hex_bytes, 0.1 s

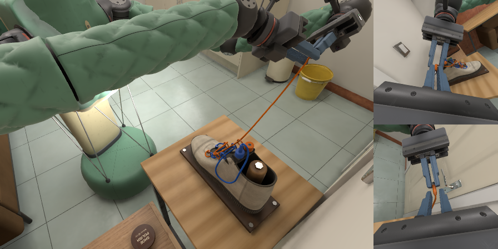R 277 254 441, 89 46 -2, 38 -75 -53, 19. L 301 251 463, -70 13 -70, -39 75 53, 8. Camera 582, -3 73 68, 100 4 0

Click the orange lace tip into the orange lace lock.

80080080080580580CFFF800800800800800800FFB
